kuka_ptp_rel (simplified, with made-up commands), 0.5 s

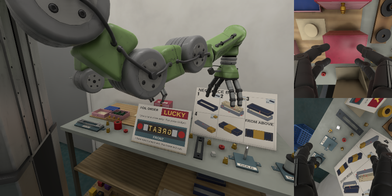R joints -23 52 40 18 125 142 58, 635 36 279, 0 0 -100, 0 100 0, 126, tips 18 -74 147, 18 74 147, -18 74 147, -18 -74 147. L joints 31 -6 81 34 54 -140 161, 474 433 162, 0 0 -100, 75 -66 0, 57, tips 18 37 146, 18 -36 146, -18 -37 146, -18 37 146. Torso joints 740. Base. Camera 142 -448 456, 27 92 -28, 96 -28 1

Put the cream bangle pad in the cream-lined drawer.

R: PTP_REL {A1 0.10, A2 -0.01, A3 -0.54, A4 0.32, A5 0.36, A6 -0.43, A7 0.23}
L: PTP_REL {A1 12.49, A2 1.59, A3 -6.21, A4 1.52, A5 -4.16, A6 5.78, A7 -15.30}
SET_torso({t1 2.4})
